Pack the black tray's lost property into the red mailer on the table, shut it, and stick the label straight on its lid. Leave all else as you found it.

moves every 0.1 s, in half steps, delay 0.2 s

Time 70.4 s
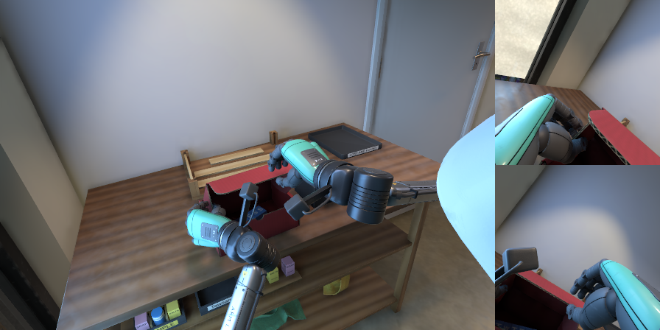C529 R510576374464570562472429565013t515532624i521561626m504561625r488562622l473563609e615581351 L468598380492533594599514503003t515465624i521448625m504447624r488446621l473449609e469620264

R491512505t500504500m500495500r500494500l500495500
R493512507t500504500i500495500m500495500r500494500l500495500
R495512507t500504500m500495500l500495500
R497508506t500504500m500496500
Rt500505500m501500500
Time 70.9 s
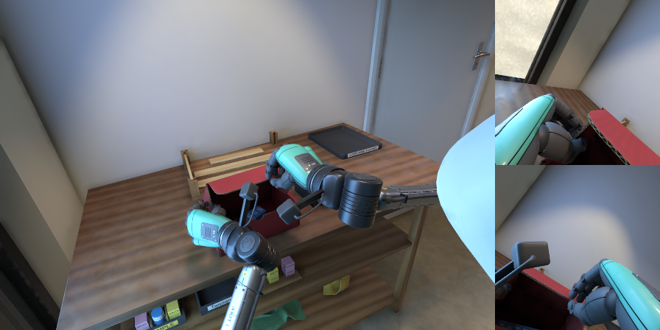C529 R508579375464570562472429565000t515538624i521552626m504554625r488552622l473556609e613582351 L468598380492533594599514503003t515465624i521448625m504447624r488446621l473449609e469620264

Rt500503499i500497499m501499499r500496500l500495500
R500500500t501508497i499494498m500497499r500500499l500499500
Ri499495498l500501500 Lt499496499i500503499
Ri500494498r500499499l500498500 L500502502t500499500i500501500
Rt501506498r500501500 L502500502t500501500i500499500r500499500
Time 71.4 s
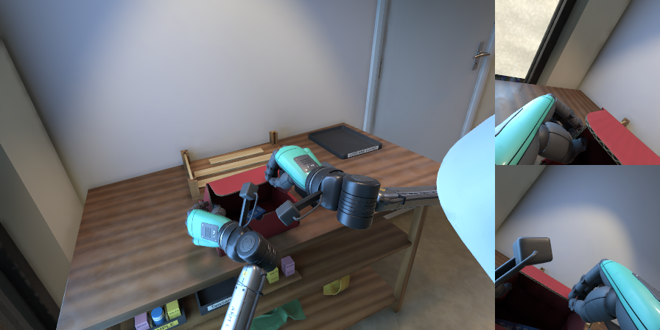C529 R507580376464570562472429565000t515542624i521551626m504551625r488550621l473551609e613583351 L468598380492533594599514503003t515465624i521448625m504447624r488446621l473449609e469620264

L504498501t500501500i500499500m500498500r500498500l500498500
Rr500501500 L506496499t500502500i500498500m500497500r500497500l500497500
L509494491t500503500i500498500m500497500r500497500l500497500
L514494478500502502500t500506500i500492500m500493500r500493500l500494500
L518494460498504502500t500507500i500489499m500490501r500491500l500489500
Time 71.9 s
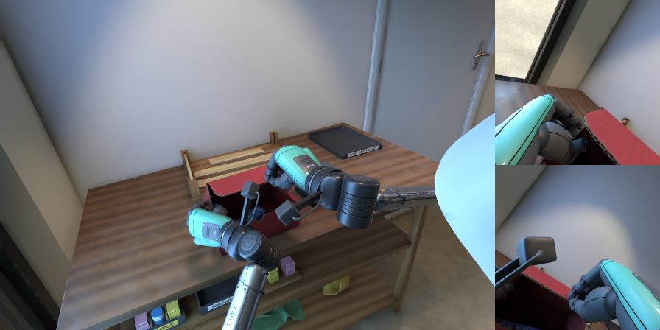C529 R507580376464570562472429565000t515542624i522550626m504550625r488551621l473549609e613583351 L469598380492533594599514503007t515467624i521444626m504445624r488444621l473447609e469620264

L520496450496504501500t500504500i499488498r500492500e485502465
L507494455489510504500i500495499l500492500
Rt501507498i499495498l500504500 L492492462482514509500m500498500l500494500
Rl500503500 L475490476478520511500i500502501
Rt501506498l500499500 L463490488476522512500
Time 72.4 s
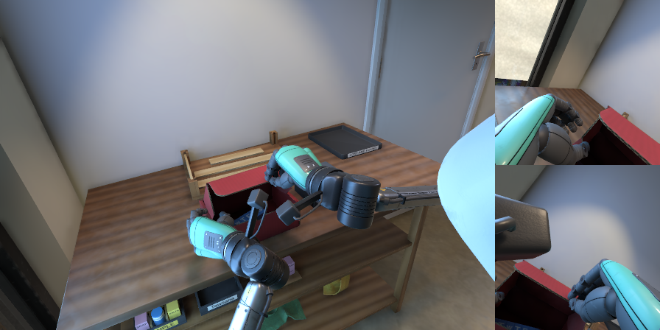C529 R507580376464570562472429565000t515542624i522550626m504550625r488551621l473549609e613582350 L473596369497539592598518496025t515473624i521432625m504434625r488434621l473434609e466621257

L458486496474524512500
L460484500474524512500
L461482506474522512500
Rt501503499i499496499m500499500r500501500 L461478516474522512500
L465472531474524512500
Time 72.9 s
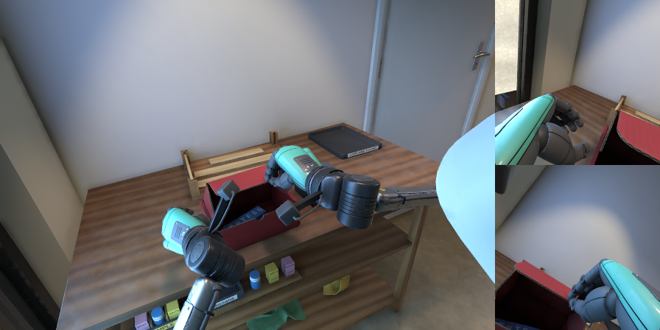C529 R507580376464570562472429565000t515542624i522550625m504550625r488551621l473549609e613582350 L463594367509560580592525471025t515473624i521434626m504434625r487434621l473431609e452611251

L467466546474524512500
L471462556474522512500
Rr500501500 L478462563474522512500
L495472570474524512500e503448583
Ri500497499 L513484573474524514500
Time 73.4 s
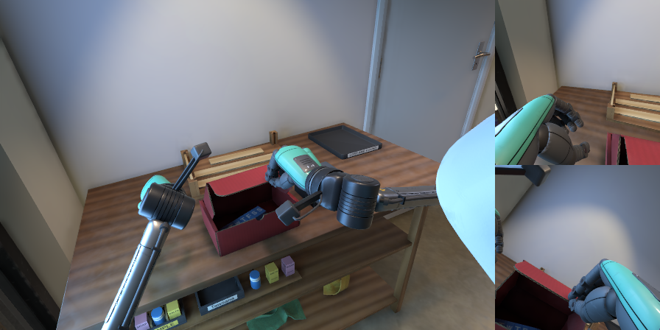C529 R507580376464570562472429565000t515541624i521550626m504550625r488552621l473549609e613582350 L455587377516579559580525445025t515473624i521434626m504434625r487434621l473431609e445599261

Rt501503499 L537500578474522514500
Rr500501500 L556512583474522512500
Ri499499499l500504500 L568522585474522512500
Rt501504499i499497499l499500500 L574524586476522512500
Rl500499500 L583524577476522514500
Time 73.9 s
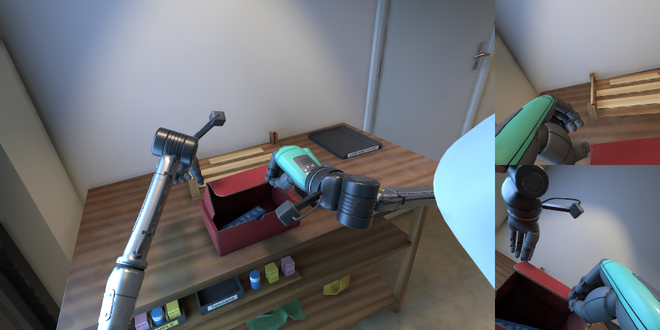C529 R507580376464570562472429565000t515540624i522550625m504549625r488553621l473549609e613583351 L462586397517593534563516424025t515473624i521434626m504434625r487434621l473431609e452586285

Rr500501500 L591522565476522514500
Ri500498499 L600518550476522512500
L599516537478520513500
Rt501504498 L566510520487512508500
Rr500501500 L525502506
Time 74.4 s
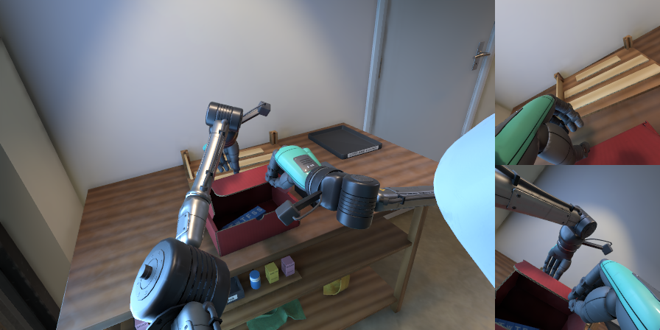C529 R507580376464570562472429565000t514540624i521549625m504549625r488554621l473549609e613583351 L485592414510599507543502410025t515473624i521434626m504434625r487434621l473431609e474572306

hold
Rt501505499
L500502498
R502504500502500502500i500501500r500501500 L505508495
R500508500506500503500t501505498e506500499 L506512489
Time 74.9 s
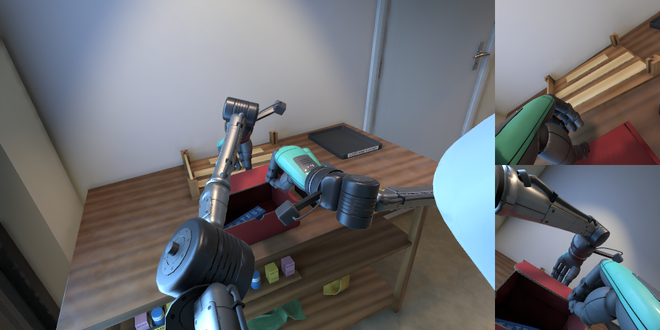C529 R507580376464570562472429565000t514539624i521548625m504549625r488555621l473549609e613583351 L491593415508600503540500408025t515473624i521434626m504434625r488434621l473431609e482568310

R500514502513500506500i501501500e509506497 L504510488
R499520504521500509500t501504498e511516494 L503504492500502500500
R499528504526500512500r500501500e512524490
R499530504530502513500t501508497i500499499m501499499e508526487 L500500500
R499534504528500512500t501508498e506526489
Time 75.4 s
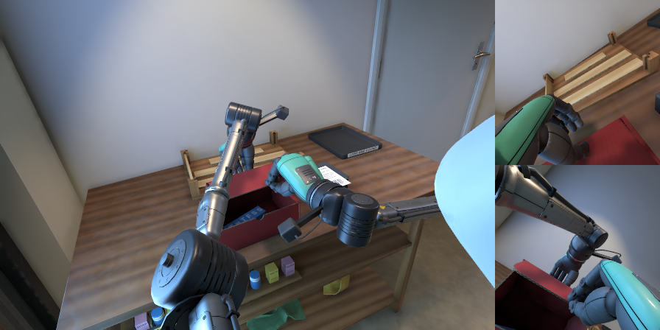C529 R507583376460560569476420555000t514539624i522547625m504549625r488556621l473549609e615584350 L492595413508600504540500408024t515473624i521434626m504434625r488434621l473431609e480571309

R497536504524500512500e503524490
R497536506523500510500t502508498i499499499 Lt499501500
R495534505521500509500
R495534507517500509500t502508498
R494530513513500506500i499498499
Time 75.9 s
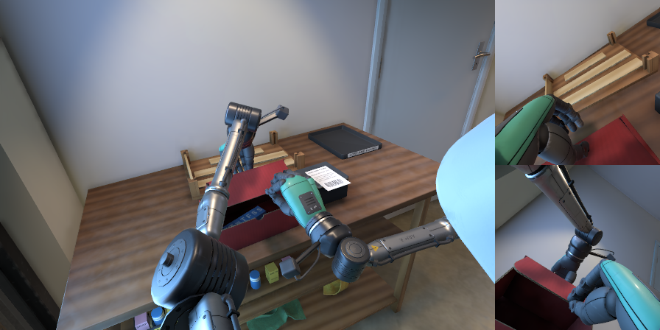C529 R507590378456537582485407534000t514540624i521547625m505550625r488557621l473549609e616591347 L492595413508600503540500408024t515472624i521434626m504434625r488434621l473431609e480571309

R491526517510500503500 L502500498
R491524519t502509498i500499499l500504500 L503502496
R493522517498500500500t503510497i500498499 L503506494
R494520513492500497500t503511497m500497499 L503508492t501501501
R497516510490500497500 L503510492
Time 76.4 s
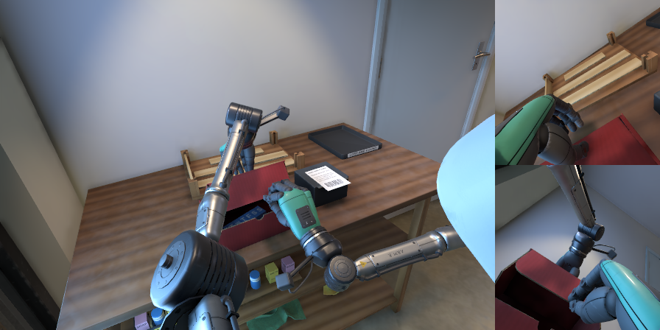C529 R505597381454527585489404525000t513540624i521547625m505550625r488557621l473551609e614595345 L493595413508600504540500408023t515472624i521434626m504434625r488434621l473431609e479572309

R497512506490500497500t502508498i500499500m500499500 L503512492t501503501
R497508504492500497500t502503499i500502500m499500500r500501500 L503512492t500505501
R499506504492500497500 L503514492
R500506502490500497500e503492505 L505516493502500502500t500508502
R500504500490500497500t501504499m500501501 L505518493504500503500t499510502e483514489
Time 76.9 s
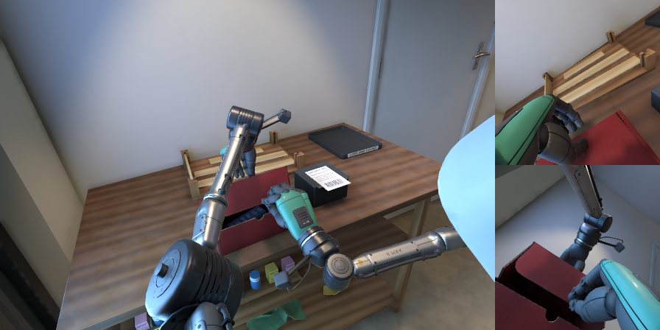C529 R504601383455535582486406532000t513540624i521549625m504549624r488557621l473552609e613595345 L493596411508600504540500408019t516467623i521434626m504434625r488434621l473431609e478574308

R500502500491500495500r500501500 L505520491506500503500t499511502
R502500500493500495500i501501500 L505520493506500503500t499512502
R502500500494500497500i501502500 Lt499513502
Rt501504499 Lt499514502
Rt501503499r500502501 L502512498t499515502
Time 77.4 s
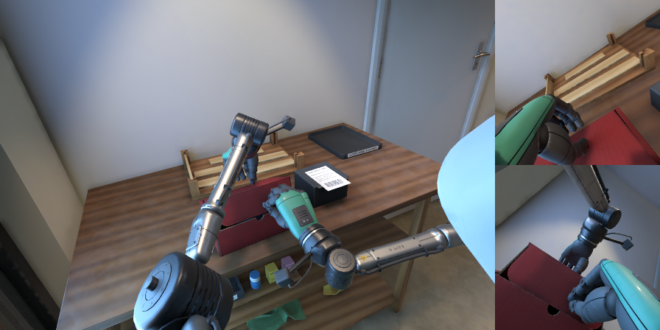C529 R505602382457543579482410540000t513539625i521548625m504549624r488558621l473552609e614594346 L494598409506599509540506408019t515468623i521434626m504434625r488434621l473431609e474577305

Lt499515503
Lt499516503
Lt499517503
Rt501504498r500502501 Lt499518502
Lt499519502
Rt501505498 Lt499520502
Rl499501500 L503512496502500502500
Rt501499500i501509502m500506501r499505501l499506501 L503518494505500505500t498521502
R500496500t501489500i501514501m500513501r500505500l499513501 L505524493511500506500t498521502
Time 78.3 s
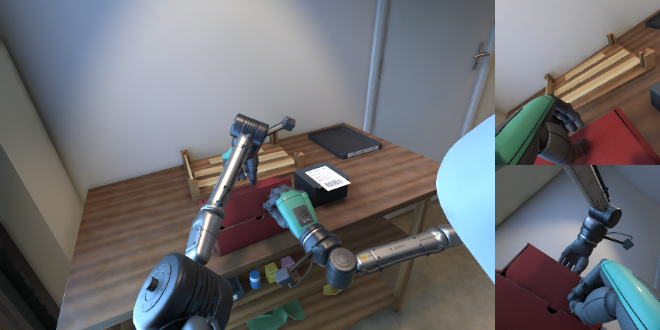C529 R505603382457544579482410541000t513539624i521547625m504549624r488557621l473552609e614594346 L494598409506599509540506408020t516469624i521434626m504434625r488434621l473431609e474578305

R500498498t501484500i502521501m499518502r500511501l500515500 L505528493511500506500t498521502
R503498496i501522500m500514501l501508499 L505532493509502505500t498521502
R509492491i501519500m500513501r500509501l501507499 L503538496509502505500
R522488487i499516500m501514501r499508501 L502540500507500505500
R552486492502502500500t501500501i499506501m500508501r499504500 Lt497518501
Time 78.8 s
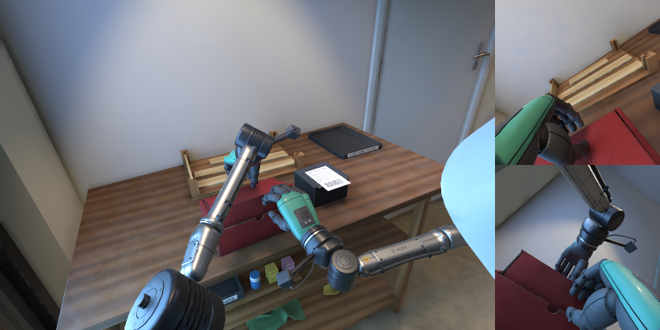C529 R505602380457544579482410541020t514525624i522561624m504561624r488565621l473567610e615594345 L494599408502598519539517410022t516471624i521434626m504434625r488434621l473431609e471582302

R578482504502506498500i499498501m500501501r499500500l499501500e570478494 L502512498t498511501
R587484527502508498500t501501500i499494500m500497500r500498500e576470493 Lt498509500
R586488548504510499500i500496500e574468489 Lt498507500
R587492554505510497500i500498500e573470485 Lt499505500
R589488550503510496500e574468479 Lt499504500
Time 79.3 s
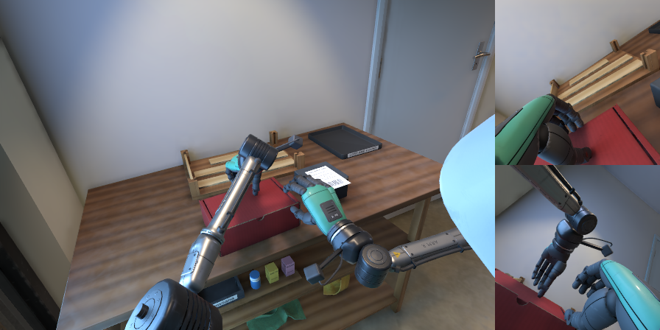C529 R521598381460543581483410540032t515524625i521571625m504571626r487571622l472572609e629590344 L494603409500597523539521410032t514481626i521434626m504434625r488434621l473431609e470585300

R592488544503512496500e571468472 Lt499502500
R593486540505512497500e568464468 Lt499501500
R593486539505510497500e566462464 Lt500499500
R586488533503510496500 Lt500498500
R550494520 Lt500497500
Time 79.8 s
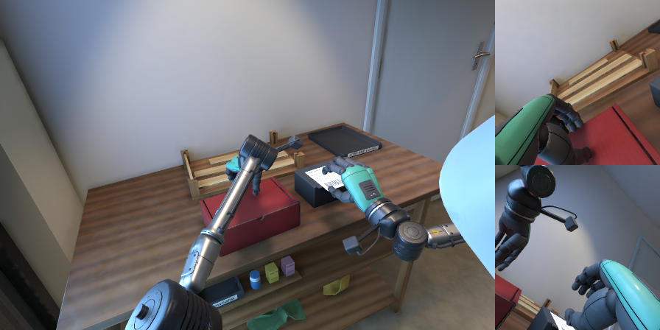C529 R547595394470541586484409538030t515524624i521570625m504570625r487570622l472572609e649581337 L494603408500597522539521410032t514480625i521434626m504434625r488434621l473431609e470585300

R515500508 Lt500496500
Lt501495500
Lt501494500
Lt501493500
Lt501493499
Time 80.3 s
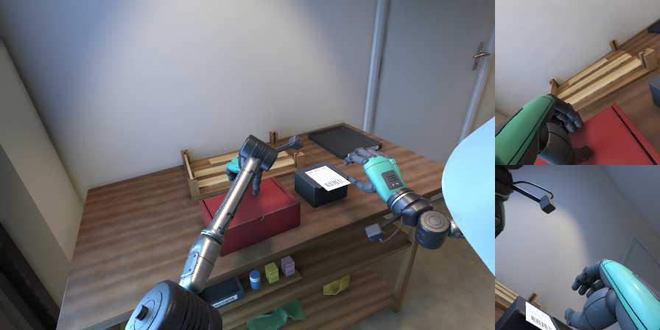C529 R559593398474541588485409538030t515524624i521570625m504570625r487570622l472572609e657577332 L494603408500598522539520410030t514479625i521434626m504434625r488434621l473431609e470585300

R497502504
Lt500495499
hold
hold
R495540507t500502500i500497500m500497500r500496500l500496500 L498490502t500495500i500504500m500503500r500502501l500503500
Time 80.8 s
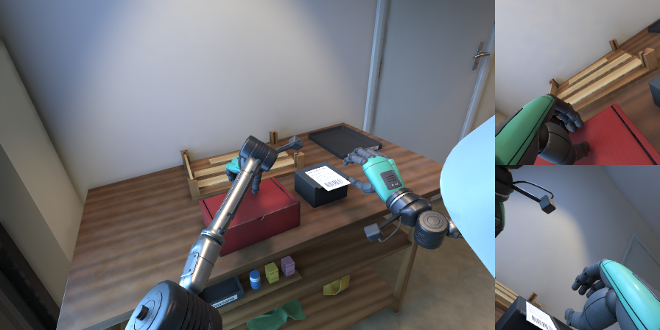C529 R558594399474541588485409538030t515524624i521570625m504570625r487570622l472572609e656577332 L494604408500597522539521410023t515472624i521434626m504434625r488434621l473431609e470585300

R490578515t500504500i500495500m500495500r500495500l500495500 L496472501500500500500i500506500m500505500r500504501l500505500
R489580519i500495500r500495500l500495500 L485464494496500497500t500496500i500506500m500505500r500504500
R491560519t500504500i500495500m500495500r500495500l500496500e474522512 L470466483488500496500t500497500i500505500m500505500r500506500l500505500
R491534517t500503500m500496500 L446476471481500493500t500497499i500502499m500501500
R492512515t500503500 L425486462475500492500t500491497i500505498m500502499
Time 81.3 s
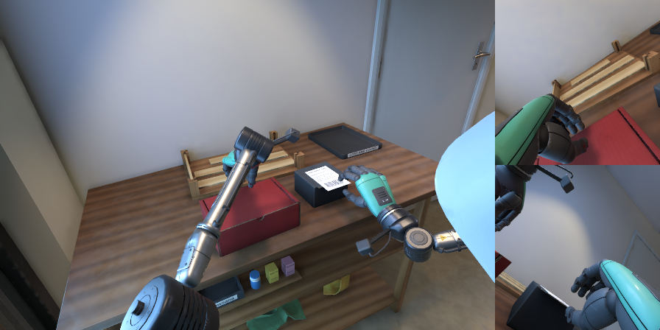C529 R557607402474541588485409538022t515528624i521564625m504565625r487565622l472566609e653582334 L492598407501598520539518410012t515466624i521440626m504439625r488438622l473436609e469583301

R492502515i500498500m500499500 L418494457473500492500t499500500i501500500m500502500
R493498517t500508498i500495499m500498499 L418494457473500490500i500499501
R493498517t499500500i500499500m499500500 L418492457471500490500
R494498515t500504499i500498499m500498500 L425492460473500492500t500502501
R497500510t500498501i500503500m500501500 L453494475484500496500
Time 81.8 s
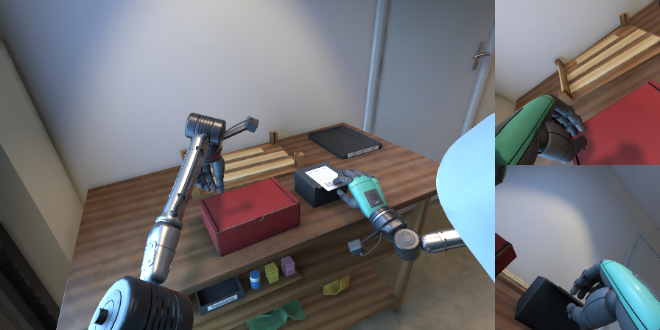C529 R554610406474541588485409538010t515534623i521559625m504561625r487562622l472564609e649584336 L472595396509600496540493409007t515464624i521442625m504442625r488441622l473439609e462578298

Rm500501500
Ri500502501 L500500498498500500500
hold
L500500500
hold
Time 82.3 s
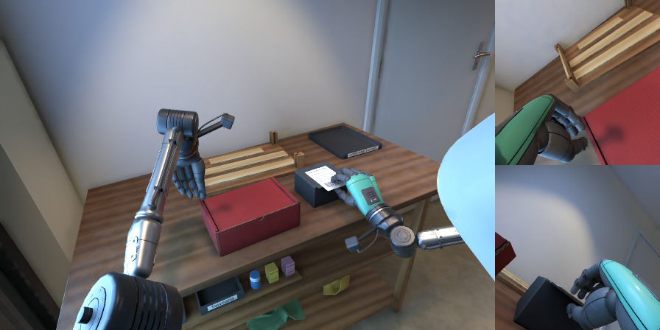C529 R554610408474541588485409538014t515532624i521562625m504562625r487562622l472564609e648585337 L464594391512598486539482410008t515465625i521442626m504442625r488441622l473439609e460575297

hold
R500498498
R503498496
hold
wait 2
Rt500505500i500494500m500496500r500495500l500495500
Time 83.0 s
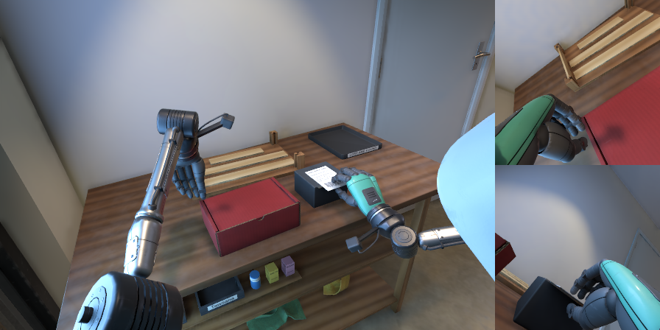C529 R554610408474541588485409538014t515532624i521561626m504562625r487562622l472564609e648584336 L464594391512598486539482410008t515465625i521442626m504442625r488441622l473439609e460574297

hold
Ri500494499m500495500r500494500l500495500
Rt500504500i500499499m500495500r500494500l500495500
Rt500504500m500495500r500494500l500495500
Rt500504500m501500500l500495500
Rt500504500m500501500r500499499
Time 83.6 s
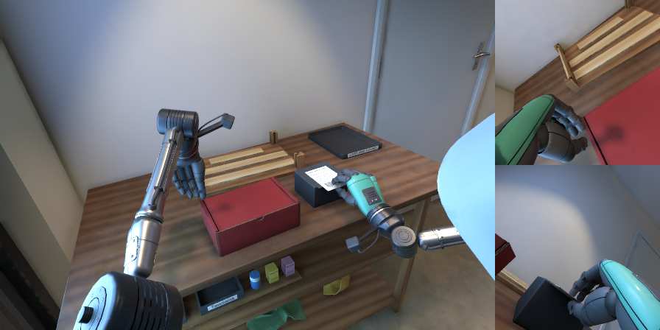C529 R554610408474541588485409538004t515537624i521557626m504557625r487556622l472559609e648584336 L464594391512598486539482410008t515465625i521442626m504442625r488441622l473439609e460574297

Rt500503499i500498500m500498499r501497499
Rt501507497i499496499m500495499
R500500500t501512495i499493498m500494498r501496498
R500494498r501496498
R501482494i500493498m501494498l500499500
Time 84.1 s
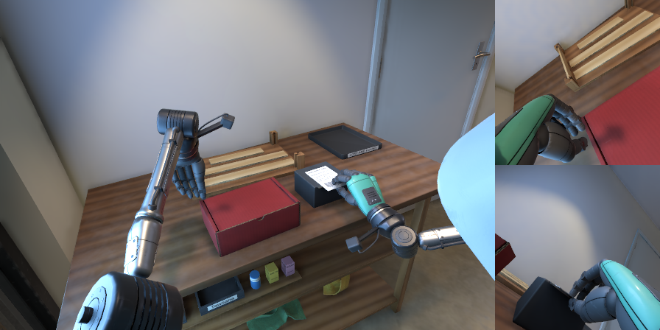C529 R554610408474541588485409538000t515541624i521556625m504555626r487553622l472553609e648584336 L464594391512598486539482410008t515465625i521442626m504442625r488441622l473439609e460574297

R503472492i500494498 L500498500
R504468488t501512496r500498499l500499500
R503462490m500496498
R503456494
R500450498t501510496i499493497e510478502
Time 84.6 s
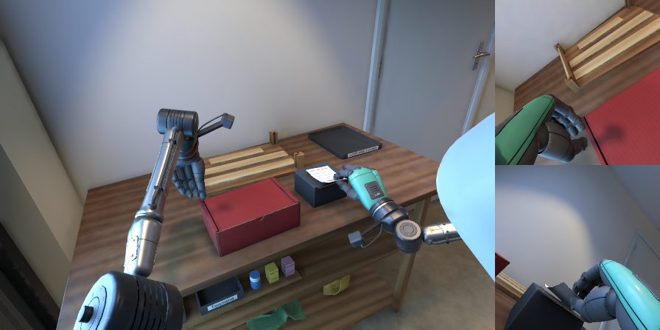C529 R554605407474541588484409538000t516543623i521555625m505553626r488550621l472552609e650583336 L464594391512598486539482410008t515465625i521442626m504442625r488441622l473439609e460574297

R500444500e508476503
R494442497e503482505 Le494496497
R481442493e495488509
R455456487502500500500e470500522
R424476478502498498500e442514536
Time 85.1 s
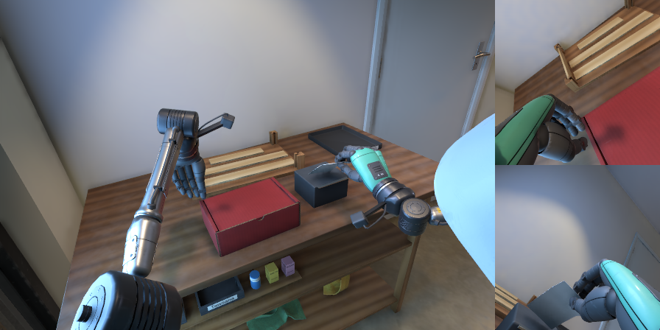C529 R554590406474541588485409538000t516544623i520555625m504553626r488550621l472552609e652578336 L464594391512598486539483410008t515465625i521442626m504442625r488441622l473439609e459574297

R403490475502498498500e421524543
R395496472502498498500e409528539
R395496472504498499500e404524532
R397498470e403522526
R397498470502496498500e402518519
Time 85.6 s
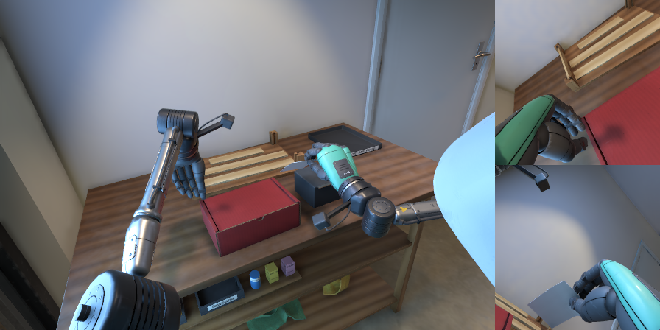C529 R530585400473539588483408536000t516544623i520555625m504553626r488550621l472552609e636581345 L464594391512598486539482410008t515465625i521442626m504442625r488441622l473439609e459574297

R395496470e401514513
R395496472502498498500e400510505
R397498470502498498500t500509496e399508497
R423496476e424504494
R463498488500498500500
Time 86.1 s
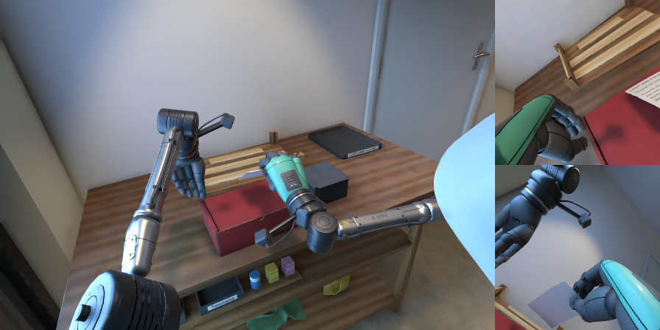C529 R502584392472538588481408533000t516544623i520555625m504553626r488550621l472552609e608586350 L464594391512598486539482410008t515465625i521442626m504442625r488441622l473439609e459574297

hold
hold
hold
hold
R500518502503500490500 L521500511502500502500
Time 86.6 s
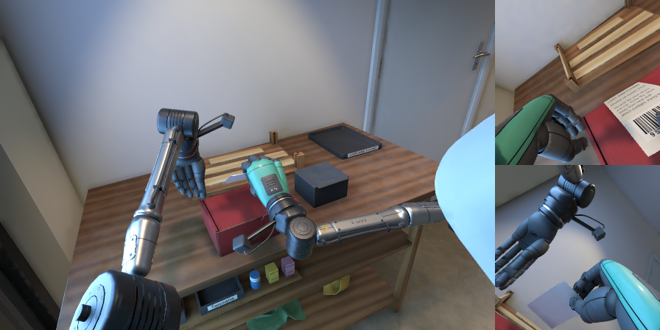C529 R494584390472538588480408533000t515543623i520555625m504553625r488550621l472552609e598586349 L464594391512598486539482410008t515465625i521442626m504442625r488441622l473439609e459574297

R499536504506500485500 L541500524504500503500
R501540504506500487500 L550500532506500503500
R502534500503500490500 L548500532506500503500
R501530494 L548500530506500503500
R502526490e500504498 L548498528506500503500
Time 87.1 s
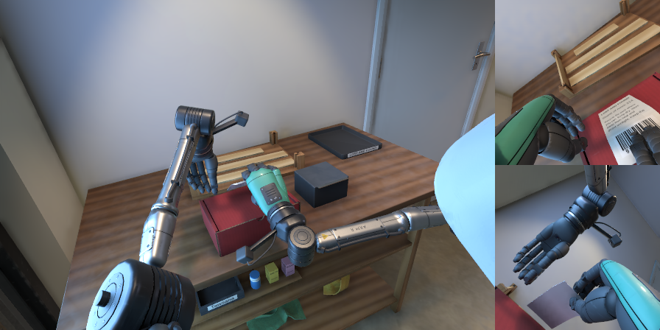C529 R494591391475537590472409530000t515543623i520555625m504553625r488550621l472552609e598588348 L472595397510599489539486409008t515465625i521442626m504442625r488441622l473439609e463573300

R503522490 L548502528508500503500
R505522491 L547510525510500503500
R506524489 L540522516514500504500
R505522491 L533530509515500506500
R501512494 L522532501513500506500
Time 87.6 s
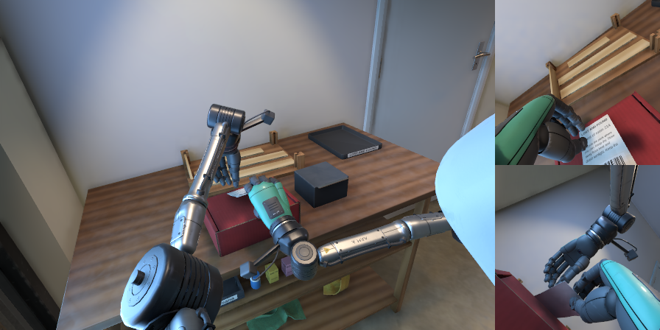C529 R495598389475537590471409529000t515543623i520555625m504553625r488550621l472552609e599590348 L485596404507600496540493409008t515465625i521442626m504442625r488441622l473439609e471573305

R500504498 L514530498512500504500
L509528497
L505524497
R500498500t500508497i500493497m500495497 L500514498
hold
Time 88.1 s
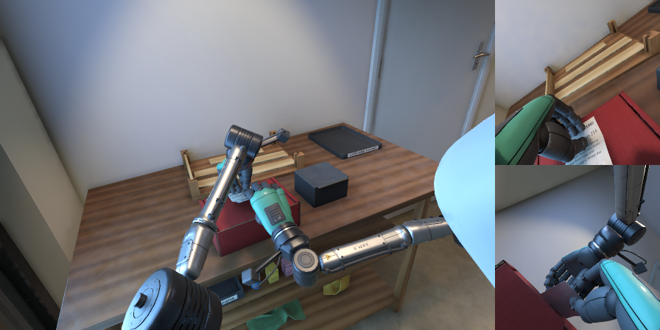C529 R496601388475537590471409529000t515543623i520555625m504553625r488550621l472552609e599592347 L489604405504600506540504408008t514465625i521442626m504442625r488441622l473439609e470581302

Lt501501500
Lm500499500
Rt500507498i500495499m500497499
Rt500502499i500498499m500499499
Rt500499500i500501500m500501500l500501500 Lm500499501
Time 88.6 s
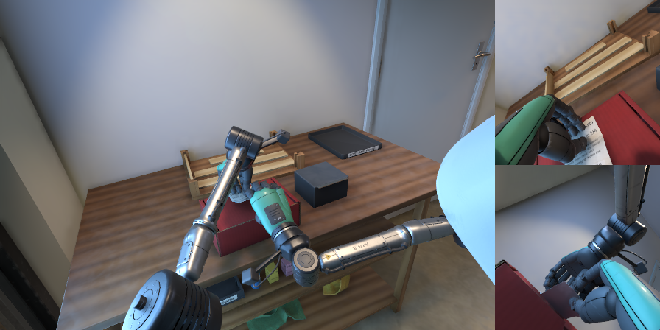C529 R496601388475537590471409529000t515543623i521555625m504553625r488550621l472552609e599592347 L489604405504600506540504408007t515464624i521442626m504442625r488441622l473439609e470582302

Rt500499500i500502500r500502500l500502500
Rt500499500i500502500m500502500r500503500l500503500
Rt500498500i500503500m500503500r500503500l500503500
Rt500493500i500506500m500508500r500508500l500506500
Rt500489500i500507500m500509500r500508500l500509500 Lt502501500m500498501
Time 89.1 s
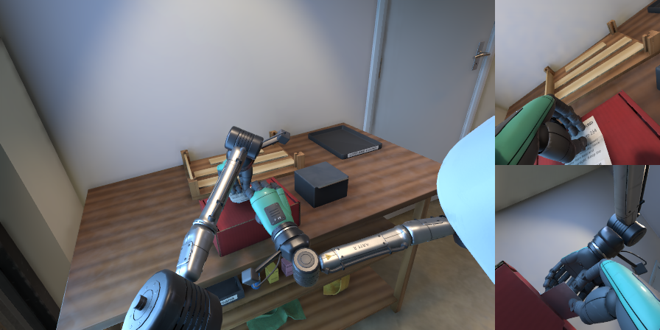C529 R496600387475537590471409529000t515540624i521557625m504554625r488552621l472554609e599592347 L489604405504600506540504408007t515464624i521441626m504442625r488441622l473439609e470582302

Rt499489500i500504500r500509501l500507500 Lt502502501
Rt499491500r500506501l500507500 Li501501499
Rt499494500
R502502498i500501501 Lm499498502
R505502497t498498501 Li500499501
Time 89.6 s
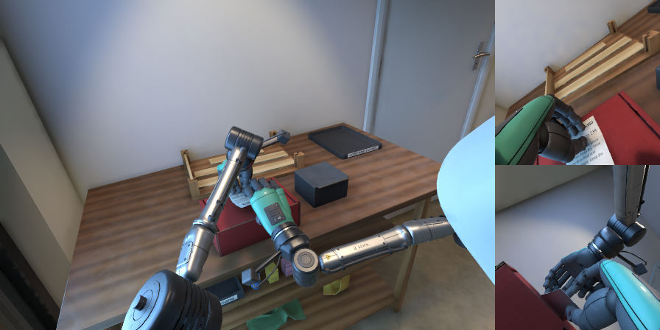C529 R496600387475537590471409529020t516528624i521563625m504564625r488563621l473565609e599592347 L489604405504600506540504408007t515464624i521442625m504442625r488441622l473439609e470582302

R505500493t497500500
R505500493t497502500
R503500490t497503500 Lm500496502
R504500488t498504500
R504500488
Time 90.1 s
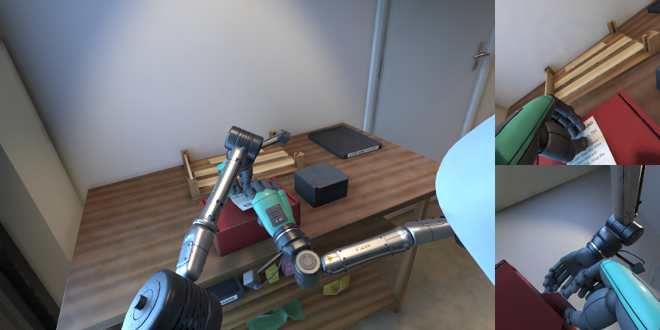C529 R496601387475537590471409529023t515525625i521564626m504564625r488564622l473567609e600592347 L489604405504600506540504408008t516465625i522441626m504443625r488441622l473439609e470582302

R504500488t498504500
R504500488t500502500 Lt500499500m500495502
R501502492
R501502492t501500500
R504502488 Lt499500500
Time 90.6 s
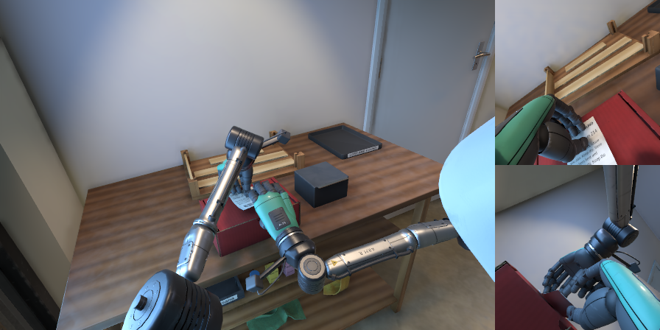C529 R498601384475537590471409529019t514530625i521564626m504564625r488564622l473567609e600593346 L489604405504600506540504408009t516466625i522441626m504442625r488441622l473439609e470582302

R508500485 Lm500495501
R509500481e506498501
R509502479e506498501 Lt499499499
R509500479
R509500481500500500500
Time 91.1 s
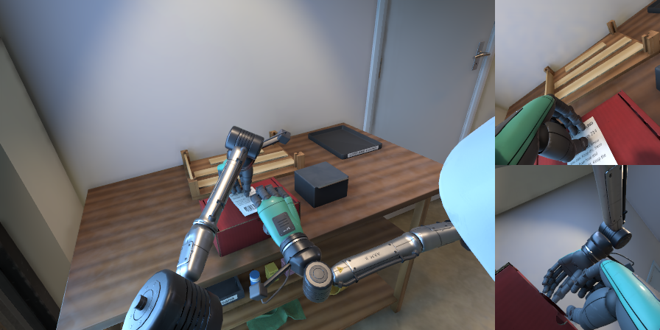C529 R499601379475537590471409529019t514530625i521564626m504564625r488564622l473567609e601593346 L490604405504600506540504408009t516465625i522441626m504440625r488441622l473439609e470582302

R509500481 Lt499499500m500498502
R506502489 Lt499499500i499500500
hold
Lt499499500
Lm500498502
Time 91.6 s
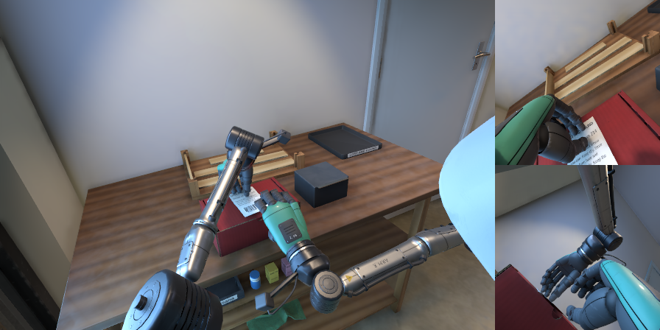C529 R502601375475537590471409529019t514530625i521564626m504564625r488564622l473567609e603594346 L489604405504600506540504408009t515465624i521442626m504441625r488441622l473439609e470582302

hold
Lt499499500
hold
R498502502
hold
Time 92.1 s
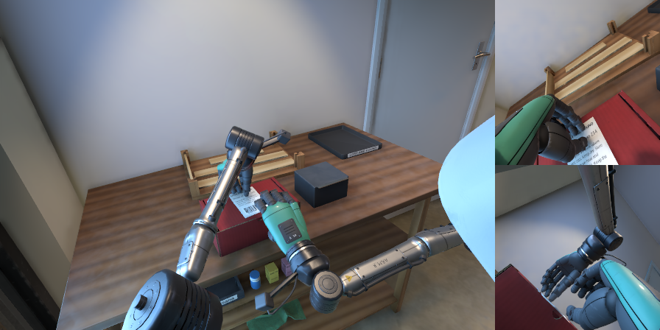C529 R501601375475537590471409529019t514530625i521564626m504564625r488564622l473567609e603594346 L489604405503600506540504408008t515465625i521442626m504441625r488441622l473439609e470582302

hold
R500500502 Lm500498501
hold
R514492490t501495500i500505500m500505501r500505500l500505500 L498500498t499505499i500495499m500493501r500495500l500495500
R541480468t501492500i500508500m500508501r500509500l500508500e534492505 L498484498t499507499i500494499m500491501r500494500l500494500
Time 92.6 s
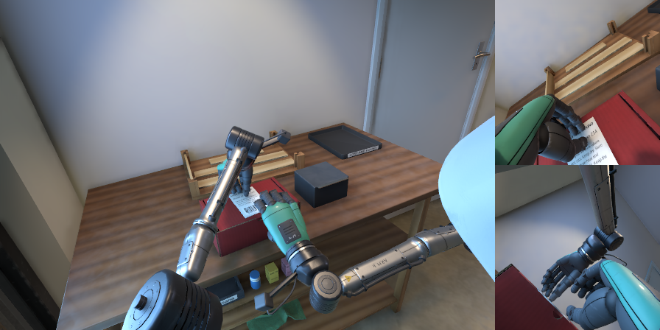C529 R501601375475537590471409529019t514530625i521564626m504564625r488564622l473567609e603594346 L489604405503600506540504408008t515465625i521442626m504441625r488441622l473439609e470582302

R556476462m500507500e546490505 L503472490t500506500i500495500m500491501
R555476474e544490503 L514472472m500498500
R549480483e542490502 L519484456m500502499
R546480489 L522494449t501500500m500503499e473514480
R536486491 L519502452
